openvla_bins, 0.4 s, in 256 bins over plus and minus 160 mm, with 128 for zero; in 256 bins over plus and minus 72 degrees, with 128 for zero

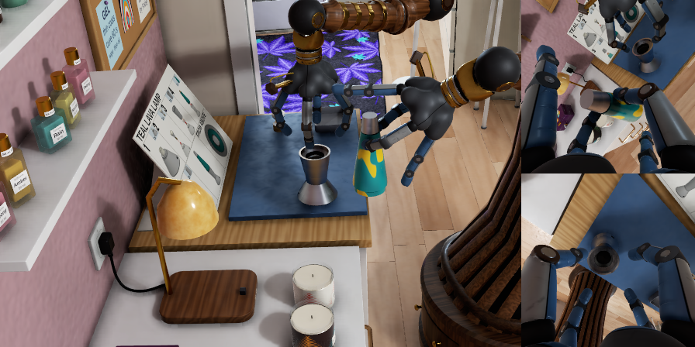R 127 -107 1667, 9 85 53, 20 -53 82, 103, tips 0 -62 179, 61 0 179, 0 61 179, -61 0 179. L 230 -77 1426, -72 40 57, 33 -53 79, 37, tips 0 26 178, 124 0 174, 0 -30 178, -124 0 174. Base. Camera 993, -10 -84 -53

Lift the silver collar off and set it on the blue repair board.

129 143 126 129 130 128 135 128 128 128 128 128 128 128 128 128 128 128 128 128 128 128 128 128 128 29 128 128 128 128 128 128 128 128 128 128 128 128 128 128 128
